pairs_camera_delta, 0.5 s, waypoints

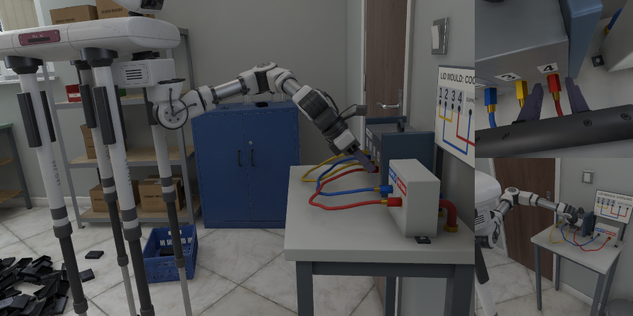R 356 19 951, 69 72 8, -17 27 -95, 36. Base. Camera 380, -8 -96 -27

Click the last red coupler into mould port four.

position x=-55 y=-62 z=-9 | base forward=+0 left=+0 turn_left=+0.0
